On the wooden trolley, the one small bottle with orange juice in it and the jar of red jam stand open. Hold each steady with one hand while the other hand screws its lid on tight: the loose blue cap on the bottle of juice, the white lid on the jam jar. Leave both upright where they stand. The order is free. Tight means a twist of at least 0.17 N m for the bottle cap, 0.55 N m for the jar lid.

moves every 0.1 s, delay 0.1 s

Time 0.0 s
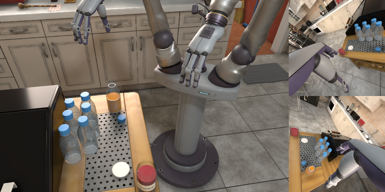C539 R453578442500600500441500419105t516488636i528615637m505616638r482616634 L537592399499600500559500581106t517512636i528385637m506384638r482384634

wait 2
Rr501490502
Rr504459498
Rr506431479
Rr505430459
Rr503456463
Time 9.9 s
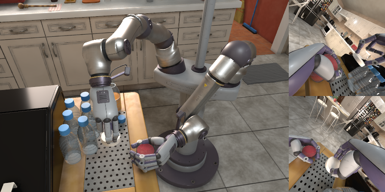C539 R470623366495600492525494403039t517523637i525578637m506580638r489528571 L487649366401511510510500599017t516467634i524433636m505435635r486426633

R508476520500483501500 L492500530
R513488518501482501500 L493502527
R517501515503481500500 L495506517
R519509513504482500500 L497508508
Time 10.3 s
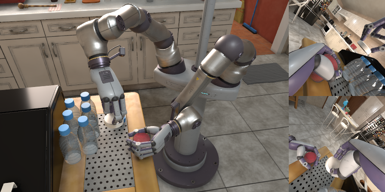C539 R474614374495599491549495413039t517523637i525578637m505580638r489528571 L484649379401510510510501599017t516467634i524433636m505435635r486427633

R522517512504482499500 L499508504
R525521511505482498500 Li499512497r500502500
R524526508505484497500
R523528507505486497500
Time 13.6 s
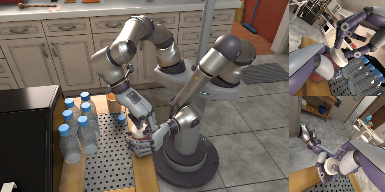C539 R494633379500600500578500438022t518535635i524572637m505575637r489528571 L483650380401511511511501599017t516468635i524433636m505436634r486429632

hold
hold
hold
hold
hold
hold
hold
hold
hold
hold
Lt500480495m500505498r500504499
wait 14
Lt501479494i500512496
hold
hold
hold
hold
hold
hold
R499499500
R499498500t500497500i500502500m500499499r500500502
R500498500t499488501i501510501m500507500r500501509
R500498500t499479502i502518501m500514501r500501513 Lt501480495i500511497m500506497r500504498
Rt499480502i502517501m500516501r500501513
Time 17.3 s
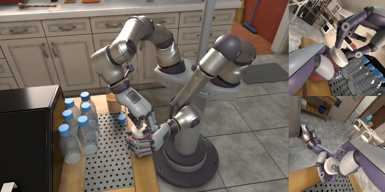C539 R493633379500600500578500438026t517532635i525574637m505575636r489528573 L483650380401511511511501599016t516468635i524433635m506436634r486429632

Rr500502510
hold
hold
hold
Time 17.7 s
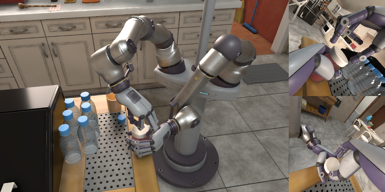C539 R494633379500600500578500438062t516512637i526591638m506591638r489530588 L483650380401511511511501599017t516468635i524433635m506437634r486430632

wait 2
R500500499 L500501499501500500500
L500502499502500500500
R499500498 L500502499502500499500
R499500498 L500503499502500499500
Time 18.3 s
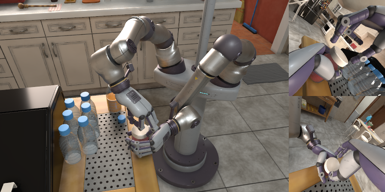C539 R493633378500600500578500438063t516512637i526591638m505591638r489530588 L483650379401510511511499599017t516468635i524433636m506437634r486430631

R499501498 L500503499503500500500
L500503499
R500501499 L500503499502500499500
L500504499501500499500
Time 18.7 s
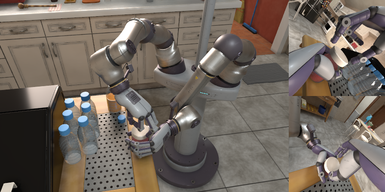C539 R493633378500600500578500438063t516512637i526591638m505591638r489530588 L483650379401510511511496599017t516468635i524433635m505437634r486430631

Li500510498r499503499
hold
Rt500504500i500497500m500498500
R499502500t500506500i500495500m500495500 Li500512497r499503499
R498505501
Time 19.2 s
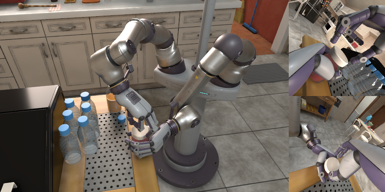C539 R493633377500600500578500438060t516513637i526590638m506590638r489530588 L483650379401511511511496599017t517468635i524432636m506437634r486430631

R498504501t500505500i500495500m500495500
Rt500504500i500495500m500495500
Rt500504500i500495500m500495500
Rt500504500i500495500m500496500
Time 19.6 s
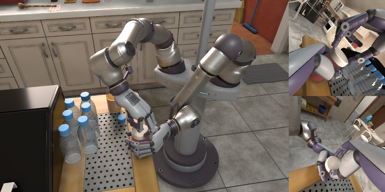C539 R493634378500600500578500438049t516519637i525584638m506584638r489530588 L483650379401511511511496599017t517468635i524433636m505437634r486430631

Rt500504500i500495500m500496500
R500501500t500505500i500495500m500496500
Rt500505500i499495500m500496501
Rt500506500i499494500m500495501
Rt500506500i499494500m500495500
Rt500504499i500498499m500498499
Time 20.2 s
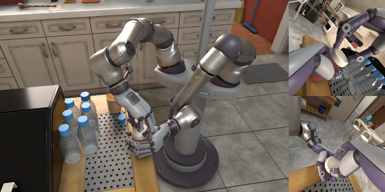C539 R493634378500600500578500438039t516523638i525578638m505578639r489530588 L483650379401511511511496599017t517469635i524433636m505437634r486430631

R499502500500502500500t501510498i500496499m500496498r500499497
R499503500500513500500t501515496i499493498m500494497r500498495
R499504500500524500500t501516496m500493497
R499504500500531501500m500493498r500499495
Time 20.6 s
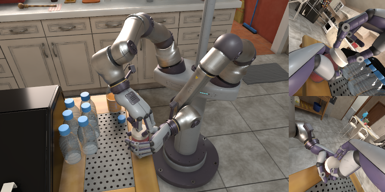C539 R493634378500600500570499428039t516523637i525579638m505579638r489529585 L483650379401511511511496599017t516468635i524433636m506437634r486430631

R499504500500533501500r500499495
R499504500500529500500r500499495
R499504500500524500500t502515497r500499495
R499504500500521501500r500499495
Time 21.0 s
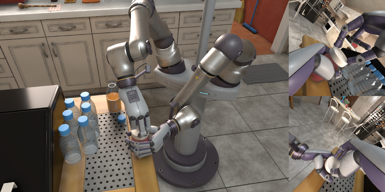C539 R493634378501600500532499405039t516523637i525579638m506579638r489528579 L483650379401511511511496599017t516468635i524433636m506437634r486430631

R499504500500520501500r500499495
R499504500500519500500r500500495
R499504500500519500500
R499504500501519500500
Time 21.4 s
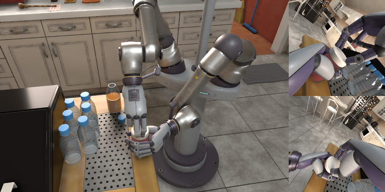C539 R492634378501600499503499400039t516523637i525579638m505578638r489527573 L483650379401511511511496599017t516468635i524433636m505437634r486430632

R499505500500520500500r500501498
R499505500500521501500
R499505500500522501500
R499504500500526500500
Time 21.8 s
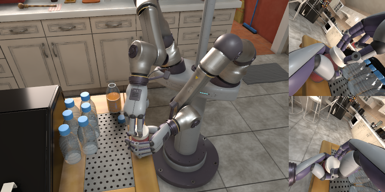C539 R492634378500600500473500404039t516523637i525579638m506578638r489528571 L483650379401511511511496599017t516469635i524433636m505437634r486430632

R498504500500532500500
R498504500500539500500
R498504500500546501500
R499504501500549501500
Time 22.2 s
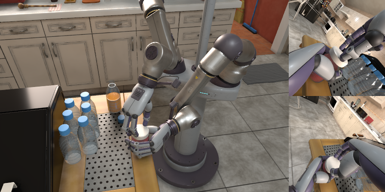C539 R492634378501600499429500429039t516523637i525578638m506578638r489528571 L483650379401511511511496599017t516469635i524433636m506437634r486429632

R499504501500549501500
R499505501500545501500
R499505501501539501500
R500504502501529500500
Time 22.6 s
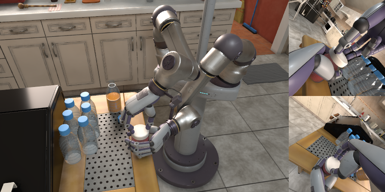C539 R492635378501600498401501490039t515522637i525578638m505578638r489528571 L483650379401511511511496599017t516469635i524433636m506437634r486429632

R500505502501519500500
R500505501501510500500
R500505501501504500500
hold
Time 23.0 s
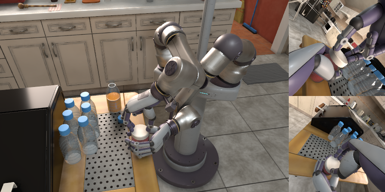C539 R492635378501600498401501514039t516522637i525578638m506578638r489528571 L483650379401511511511496599017t516469635i524433636m506437634r486429632

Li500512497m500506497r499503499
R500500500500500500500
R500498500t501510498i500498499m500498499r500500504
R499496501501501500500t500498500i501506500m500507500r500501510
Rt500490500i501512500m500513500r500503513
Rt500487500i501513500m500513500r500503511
